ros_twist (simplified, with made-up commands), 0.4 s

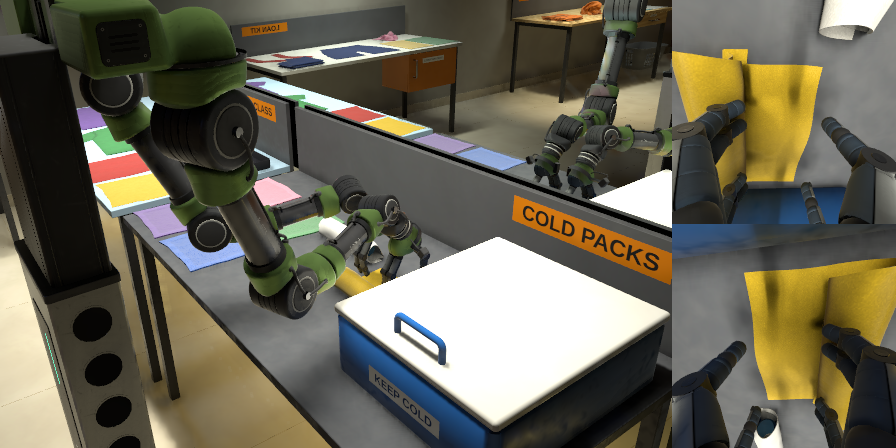R 630 -63 864, 8 0 -100, -100 1 -8, 84, tips 0 -52 145, 12 49 147, -12 50 147. L 636 56 864, 8 0 -100, 100 -1 8, 84, tips 0 51 145, 12 -50 147, -12 -50 147. Base. Camera -263 -1050 1644, 52 74 -42, 81 -58 -4

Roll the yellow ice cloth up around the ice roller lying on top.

right_twist: {linear: {x: -0.038, y: 0.001, z: 0.053}, angular: {x: 0.00, y: -0.06, z: 0.00}}
right_gripper: {position: 0.085}
right_thumb: {thumb_x: 0.000, thumb_y: 0.000, thumb_z: 0.000}
right_index: {index_x: 0.000, index_y: 0.000, index_z: 0.000}
right_middle: {middle_x: 0.000, middle_y: 0.000, middle_z: 0.000}
left_twist: {linear: {x: -0.033, y: -0.001, z: 0.052}, angular: {x: 0.02, y: -0.07, z: 0.00}}
left_gripper: {position: 0.084}
left_thumb: {thumb_x: 0.000, thumb_y: 0.000, thumb_z: 0.000}
left_index: {index_x: 0.000, index_y: 0.000, index_z: 0.000}
left_middle: {middle_x: 0.000, middle_y: 0.000, middle_z: 0.000}
cmd_vel: {linear: {x: 0.000, y: 0.000}, angular: {z: 0.000}}
